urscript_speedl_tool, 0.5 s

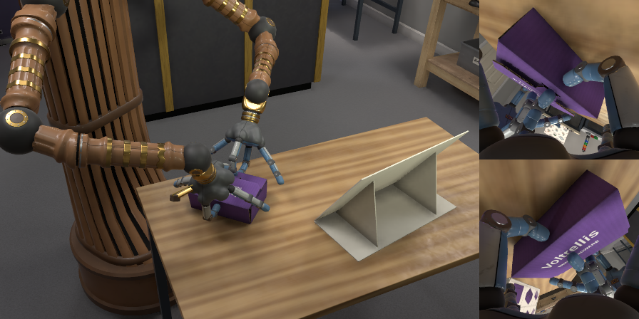R -59 945 1107, 19 86 47, 33 -51 80, 47, tips 0 -33 163, 146 0 157, 0 34 163, -145 0 157. L -14 948 1217, -24 76 -60, 29 65 71, 25, tips 0 22 163, 146 0 158, 0 -22 163, -146 0 157. Base. Camera 1010, 0 59 81, 100 0 0

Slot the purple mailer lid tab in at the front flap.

speedl(in_tool([0.001, 0.010, 0.005, 0.00, 0.00, 0.00]), a=5) # right
rq_move(192) # right
set_thumb([0.000, 0.000, 0.000]) # right
set_index([0.000, 0.000, 0.000]) # right
set_middle([0.000, 0.000, 0.000]) # right
set_ring([0.000, 0.000, 0.000]) # right
speedl(in_tool([0.000, 0.000, 0.000, 0.00, 0.00, 0.00]), a=5) # left
rq_move(242) # left
set_thumb([0.000, 0.000, 0.000]) # left
set_index([0.000, 0.000, 0.000]) # left
set_middle([0.000, 0.002, -0.001]) # left
set_ring([0.000, 0.000, 0.000]) # left
set_base([0.000, 0.000, 0.000])
